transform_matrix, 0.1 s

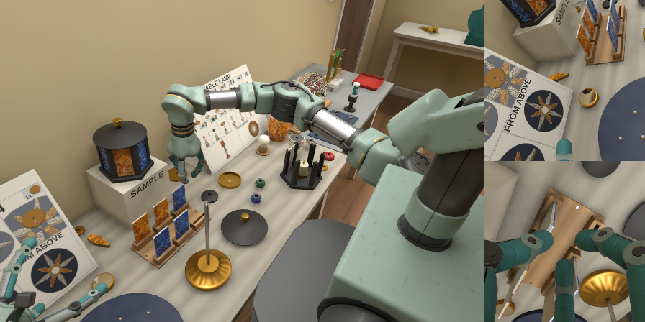R 602 -150 148, -1 0 -100, -100 3 1, 24, tips 0 -20 146, 17 10 146, -17 10 147. L 518 288 237, 41 -86 -30, -91 -42 -2, 142, tips 0 82 147, 71 -41 147, -71 -41 147. Base. Camera 85 393 767, 41 -68 -60, -84 -55 4
right matrix: -0.035 -0.999 -0.009 0.602 -0.999 0.035 -0.003 -0.150 0.003 0.009 -1.000 0.148; gripper: 0.024; thumb: 0.000 -0.020 0.146; index: 0.017 0.010 0.146; middle: -0.017 0.010 0.147
left matrix: 0.112 -0.906 0.408 0.518 -0.281 -0.422 -0.862 0.288 0.953 -0.018 -0.302 0.237; gripper: 0.142; thumb: 0.000 0.082 0.147; index: 0.071 -0.041 0.147; middle: -0.071 -0.041 0.147
base: 0.000 0.000 0.000

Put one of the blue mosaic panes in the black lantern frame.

right matrix: -0.017 -1.000 0.003 0.614 -1.000 0.017 -0.001 -0.123 0.001 -0.003 -1.000 0.135
left matrix: 0.111 -0.906 0.408 0.518 -0.282 -0.422 -0.862 0.288 0.953 -0.020 -0.302 0.237
